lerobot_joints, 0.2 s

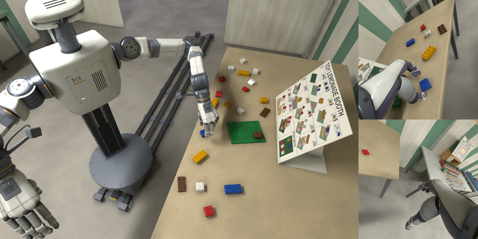R joints 76 59 -41 109 -112 100 -142, 539 -315 273, 0 0 -100, 100 0 0, 96, tips 15 -12 123, 21 106 124, 4 106 125, -13 107 122, -28 104 102. L joints 35 72 -38 118 63 -61 22, 507 314 48, 0 0 -100, -94 33 0, 52, tips 15 -13 124, 23 -80 125, 6 -81 125, -10 -40 66, -21 -39 60. Torso joints 579. Base. Camera 922 -151 838, -52 40 -76, 64 77 -3
{"right_j1.pos": 76.3, "right_j2.pos": 58.5, "right_j3.pos": -40.5, "right_j4.pos": 109.2, "right_j5.pos": -111.8, "right_j6.pos": 100.5, "right_j7.pos": -142.4, "right_grip.pos": 100, "right_thumb_x.pos": 15.0, "right_thumb_y.pos": -12.0, "right_thumb_z.pos": 123.1, "right_index_x.pos": 21.1, "right_index_y.pos": 105.6, "right_index_z.pos": 124.2, "right_middle_x.pos": 4.0, "right_middle_y.pos": 106.3, "right_middle_z.pos": 125.3, "right_ring_x.pos": -12.5, "right_ring_y.pos": 106.7, "right_ring_z.pos": 121.6, "right_little_x.pos": -28.1, "right_little_y.pos": 104.4, "right_little_z.pos": 102.2, "left_j1.pos": 35.4, "left_j2.pos": 71.9, "left_j3.pos": -37.8, "left_j4.pos": 118.3, "left_j5.pos": 63.2, "left_j6.pos": -61.3, "left_j7.pos": 22.0, "left_grip.pos": 54, "left_thumb_x.pos": 14.7, "left_thumb_y.pos": -13.1, "left_thumb_z.pos": 124.4, "left_index_x.pos": 23.3, "left_index_y.pos": -80.1, "left_index_z.pos": 125.3, "left_middle_x.pos": 6.4, "left_middle_y.pos": -80.6, "left_middle_z.pos": 125.5, "left_ring_x.pos": -9.7, "left_ring_y.pos": -40.0, "left_ring_z.pos": 66.1, "left_little_x.pos": -21.0, "left_little_y.pos": -38.8, "left_little_z.pos": 59.9, "t1.pos": 579.5, "forward.pos": 0.0, "left.pos": 0.0, "turn_left.pos": 0.0}

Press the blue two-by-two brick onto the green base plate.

{"right_j1.pos": 76.2, "right_j2.pos": 58.5, "right_j3.pos": -40.5, "right_j4.pos": 109.2, "right_j5.pos": -111.8, "right_j6.pos": 100.5, "right_j7.pos": -142.4, "right_grip.pos": 100, "right_thumb_x.pos": 14.9, "right_thumb_y.pos": -12.0, "right_thumb_z.pos": 123.1, "right_index_x.pos": 21.1, "right_index_y.pos": 105.6, "right_index_z.pos": 124.2, "right_middle_x.pos": 3.9, "right_middle_y.pos": 106.3, "right_middle_z.pos": 125.3, "right_ring_x.pos": -12.6, "right_ring_y.pos": 106.7, "right_ring_z.pos": 121.6, "right_little_x.pos": -28.2, "right_little_y.pos": 104.3, "right_little_z.pos": 102.2, "left_j1.pos": 35.3, "left_j2.pos": 71.9, "left_j3.pos": -37.9, "left_j4.pos": 118.2, "left_j5.pos": 63.2, "left_j6.pos": -61.1, "left_j7.pos": 21.9, "left_grip.pos": 47, "left_thumb_x.pos": 14.7, "left_thumb_y.pos": -18.1, "left_thumb_z.pos": 124.4, "left_index_x.pos": 23.3, "left_index_y.pos": -75.1, "left_index_z.pos": 125.3, "left_middle_x.pos": 6.4, "left_middle_y.pos": -75.6, "left_middle_z.pos": 125.5, "left_ring_x.pos": -9.7, "left_ring_y.pos": -40.1, "left_ring_z.pos": 65.7, "left_little_x.pos": -20.7, "left_little_y.pos": -38.7, "left_little_z.pos": 60.0, "t1.pos": 579.4, "forward.pos": -0.1, "left.pos": 0.1, "turn_left.pos": 0.0}
